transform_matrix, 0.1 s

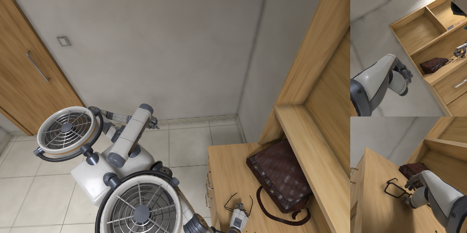R 260 -530 28, 60 16 -78, 76 20 62, 24, tips 15 27 124, 23 66 126, 6 66 125, -10 40 65, -21 39 58. L 311 154 158, 38 -79 -48, -22 43 -88, 0, tips 21 -44 81, 17 -47 124, 6 -44 74, -10 -40 66, -22 -38 59. Camera -115 -557 1226, 41 49 -77, 69 -72 -9
right matrix: -0.259 0.756 0.602 0.260 0.966 0.204 0.159 -0.530 -0.003 0.622 -0.783 0.028; gripper: 0.024; thumb: 0.015 0.027 0.124; index: 0.023 0.066 0.126; middle: 0.006 0.066 0.125; ring: -0.010 0.040 0.065; little: -0.021 0.039 0.058
left matrix: -0.900 -0.216 0.379 0.311 -0.436 0.433 -0.789 0.154 0.006 -0.875 -0.484 0.158; gripper: 0.000; thumb: 0.021 -0.044 0.081; index: 0.017 -0.047 0.124; middle: 0.006 -0.044 0.074; ring: -0.010 -0.040 0.066; little: -0.022 -0.038 0.059

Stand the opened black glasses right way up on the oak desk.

right matrix: -0.259 0.755 0.602 0.261 0.966 0.204 0.159 -0.530 -0.003 0.623 -0.782 0.029; gripper: 0.023; thumb: 0.016 0.027 0.124; middle: 0.007 0.066 0.126; ring: -0.010 0.040 0.066; little: -0.021 0.039 0.059
left middle: 0.006 -0.044 0.075; ring: -0.010 -0.040 0.067; little: -0.023 -0.039 0.060
